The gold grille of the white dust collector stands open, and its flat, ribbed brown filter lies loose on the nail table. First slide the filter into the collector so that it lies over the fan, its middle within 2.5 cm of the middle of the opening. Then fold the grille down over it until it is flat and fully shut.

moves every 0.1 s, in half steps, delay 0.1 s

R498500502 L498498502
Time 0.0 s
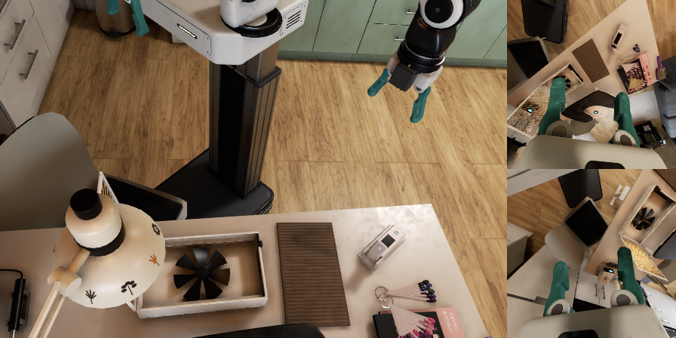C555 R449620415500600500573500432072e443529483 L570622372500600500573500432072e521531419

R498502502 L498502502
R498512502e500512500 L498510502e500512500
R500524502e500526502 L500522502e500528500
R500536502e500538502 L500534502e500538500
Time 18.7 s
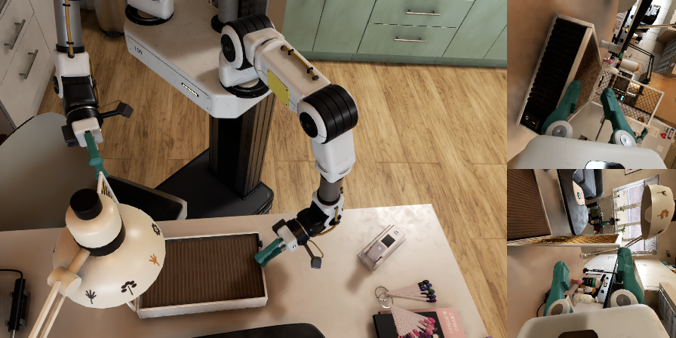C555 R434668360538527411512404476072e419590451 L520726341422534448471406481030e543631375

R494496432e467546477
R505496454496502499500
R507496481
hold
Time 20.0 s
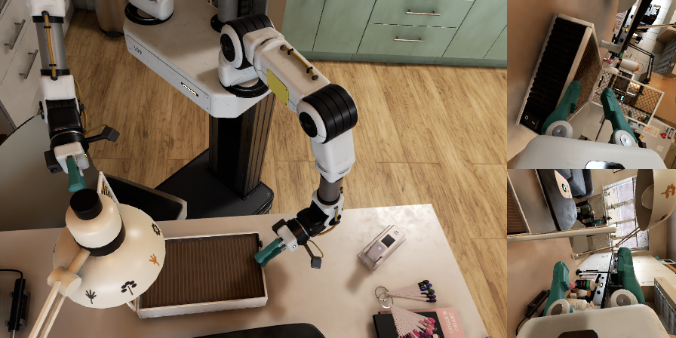C555 R431668346537521409508402481072e412599446 L520726341422534448471406481030e543631375

R525506506502490500500 L523472506
R547514509502484500500 L543452507
R565522510502480502500 L559436509e515452521
R579522510504480503500 L565428510
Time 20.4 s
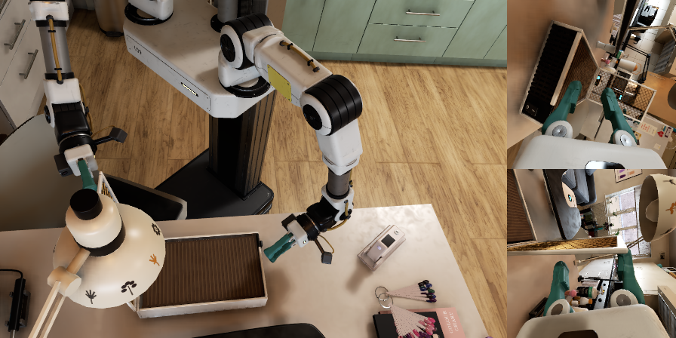C555 R436670346543522412509402480072e412600445 L525720341422534448471406481030e544627376

R587518512506484503500 L563430510
R595516513506490503500 L549444508
R599518512507496505500 L532464505
R599526512509500506500 L516482502
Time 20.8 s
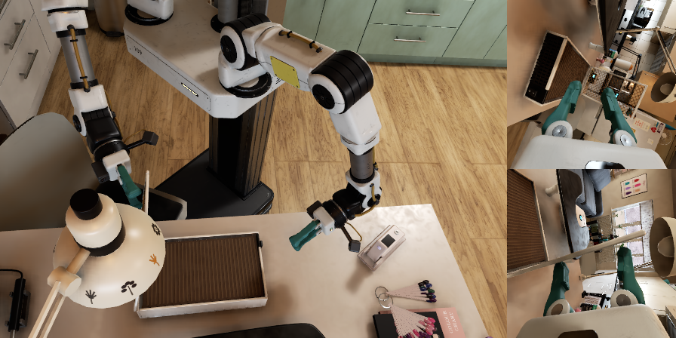C555 R458675348552526419514403478072e417602441 L539706343422535448471406481030e546617380

R597534511509500506500
R593546511507500505500
R585554511507500505500
R577566510507500505500
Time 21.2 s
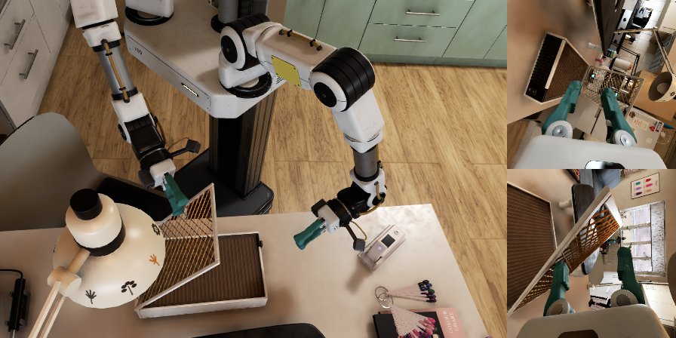C555 R479684350551533421518406472072e428605436 L540704343422534448471406481030e547616381

R569574509507500505500
R560582507509502506500
R549586508509502506500
R538588506508500503500
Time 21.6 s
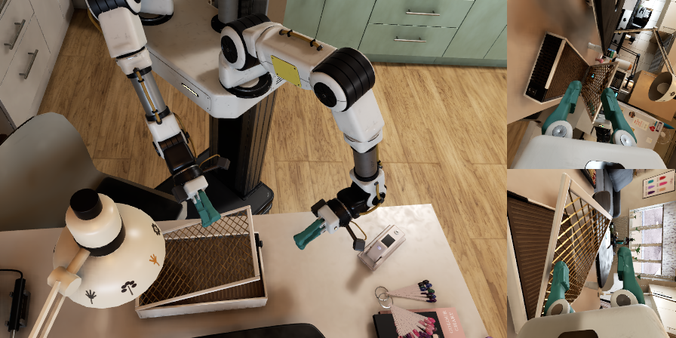C555 R493701351549540423522408466072e439615429 L540704343422534448471406481030e546616381

R526582504506500503500
R514566502506500503500e516556490
R506548503504502503500e511544494
R502530502e505530497
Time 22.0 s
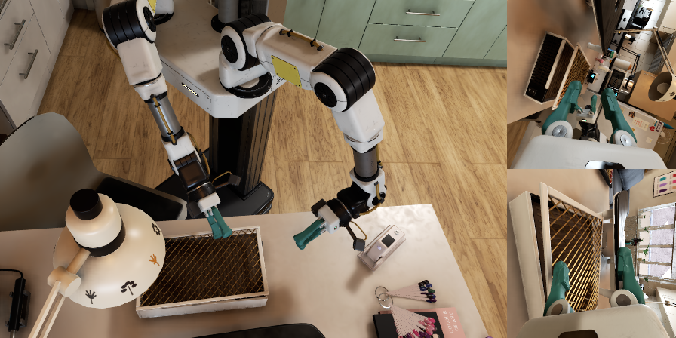C555 R499717351549545425524410462072e446628426 L540704343422534448471406481030e546616381

R500518502e504520499
hold
hold
R500500502
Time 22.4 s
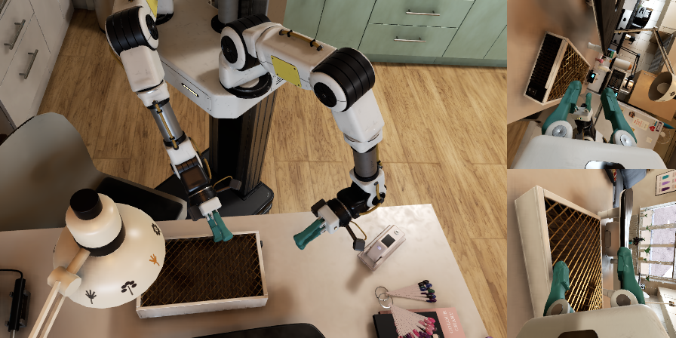C555 R499721351548545425524411462072e446633425 L540704343422534448471406481030e546616381

hold
R500496502
R499486508
R498468516
R496442528
R496420538
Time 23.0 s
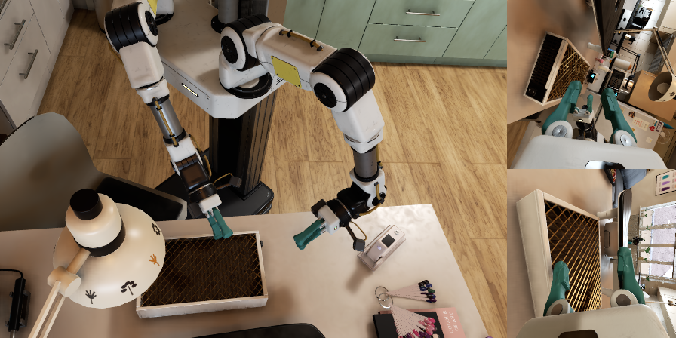C555 R499718353548545425524411462072e446629426 L540705343422534448471406481030e546616381

R497410542
R497412542500498500500e505410533
R497432532e519428531
R499456522500500500500e524452526
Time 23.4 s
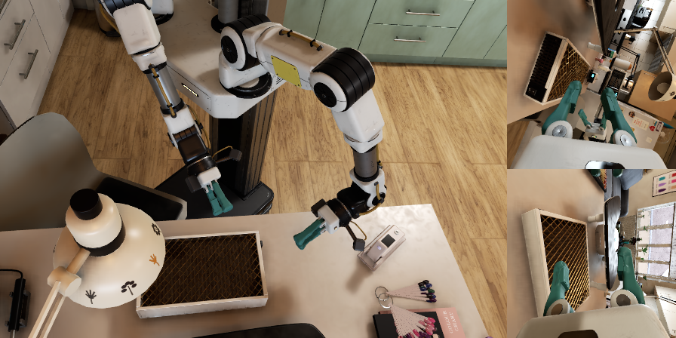C555 R498700361548545425524411462072e445610431 L540704343422534448472406481030e547616381

R498478510e518476515
R499492504e507494505
hold
hold
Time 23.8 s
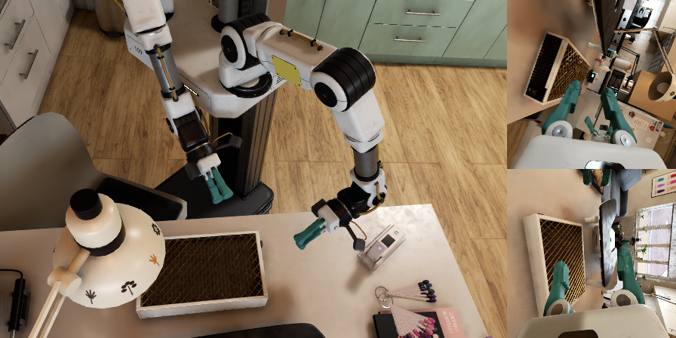C555 R498695364548545425524411462072e449603435 L540704343422534448472406481030e547616381

hold
hold
hold
hold
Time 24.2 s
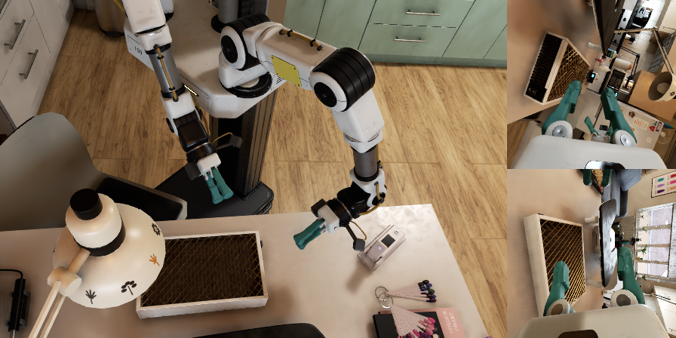C555 R498695364548545425524411462072e449603435 L540704343422534448471406481030e547616381

hold
hold
hold
hold
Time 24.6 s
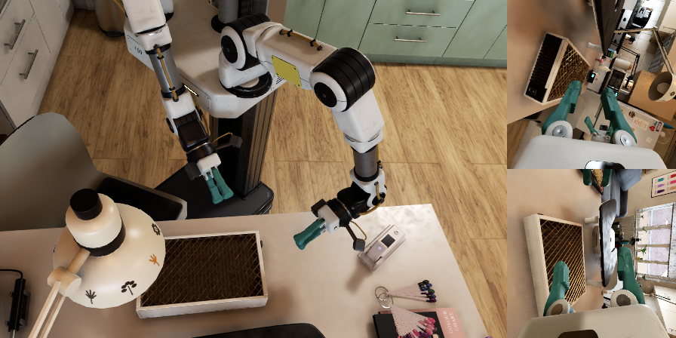C555 R498695364548545425524411462072e449604435 L540704343422534448471406481030e547616381

done
